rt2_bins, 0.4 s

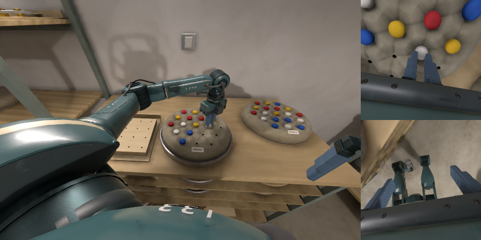R 323 -141 272, 0 0 -100, 0 -100 0, 110. L 530 195 102, -1 0 -100, 92 -39 -1, 14. Base. Head 36 40. Camera 98 50 482, 62 45 -64, 59 -80 0

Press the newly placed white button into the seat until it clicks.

0 128 128 128 128 128 128 0 128 128 120 128 128 128 223 128 128 128 128 128
